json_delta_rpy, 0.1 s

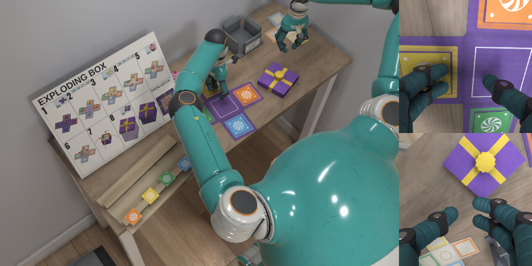R 523 -332 909, -1 0 -100, 43 90 -1, 16, tips 0 -17 145, 12 16 146, -12 16 146. L 564 -60 806, -10 1 -99, -99 7 10, 39, tips 0 29 145, 12 -27 147, -12 -27 147. Base. Camera -162 503 2021, 43 -29 -85, -56 -83 0

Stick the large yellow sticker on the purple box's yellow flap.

{"left": {"position": {"x": 0.0, "y": 0.0, "z": 5.8}, "grip": 0.30}}
